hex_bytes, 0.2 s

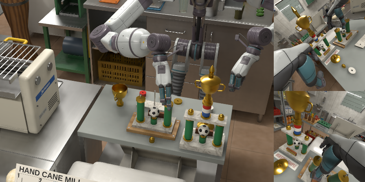R 148 1084 1452, 20 98 -3, -16 0 -99, 85, tips 25 -1 153, 28 123 155, 7 84 146. L 460 1068 1511, 0 100 0, 57 0 82, 29, tips 24 -24 133, 24 -92 135, 9 -54 93. Base. Camera 1273, 0 58 81, 100 0 0

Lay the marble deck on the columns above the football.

8008008008008008000007DC7DF7F681B8147FB80C8B5807800800800800800800BFE800800800800800800800800800800800800
